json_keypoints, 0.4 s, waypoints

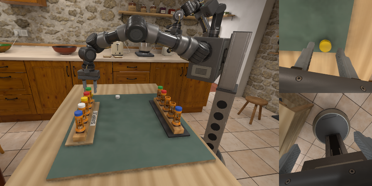R 317 15 1144, 0 0 -100, 0 -100 0, 110. L 526 674 897, 0 0 -100, 82 57 0, 45. Base. Camera -153 1160 1222, 52 -76 -38, -82 -58 5
{"right": {"points": [316.8, 14.5, 1263.9, 316.9, 79.5, 1143.9, 316.8, -50.5, 1143.9]}, "left": {"points": [525.7, 673.4, 1017.2, 552.4, 692.2, 897.2, 499.3, 654.9, 897.1]}, "base": [0.0, 0.0, 0.000]}

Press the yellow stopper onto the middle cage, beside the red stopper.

{"right": {"points": [316.9, 14.5, 1263.8, 316.9, 79.5, 1143.8, 316.8, -50.5, 1143.8]}, "left": {"points": [525.2, 672.7, 1007.0, 552.2, 691.6, 887.2, 499.0, 654.3, 886.9]}, "base": [-0.1, -0.1, 0.000]}
